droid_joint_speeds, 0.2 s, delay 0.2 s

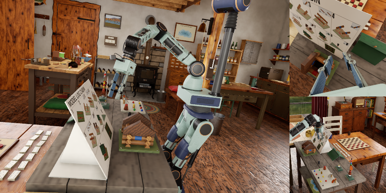R joints 9 53 64 90 -58 51 25, 564 343 208, 24 24 -94, 69 -72 0, 42. Torso joints 411. Base. Camera 562 1354 457, -15 -96 -23, -98 12 14

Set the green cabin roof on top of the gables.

[0.34, 0.53, 0.29, -0.50, 0.07, 0.36, -1.61, 0.69, -0.002, 0.000, 0.000, 0.00]
